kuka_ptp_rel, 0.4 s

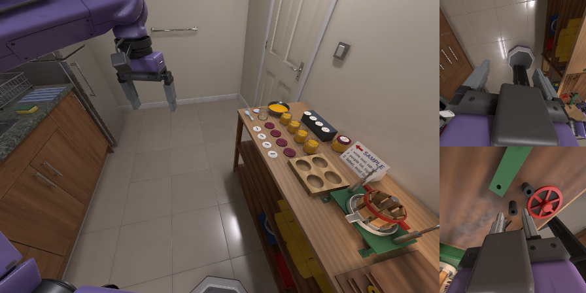R joints 121 44 -80 118 99 -60 -25, -1 -597 83, -1 0 -100, -90 44 1, 38. L joints 152 34 48 82 -1 -123 75, 494 228 482, 0 0 -100, 0 -100 0, 94. Torso joints 808. Base. Camera 131 9 707, 70 8 -71, 11 -99 0

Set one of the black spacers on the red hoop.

R: PTP_REL {A1 -0.42, A2 4.35, A3 4.49, A4 -2.29, A5 2.05, A6 4.65, A7 -4.12}
L: PTP_REL {A1 -0.05, A2 0.01, A3 0.00, A4 -0.04, A5 -0.03, A6 0.01, A7 -0.04}
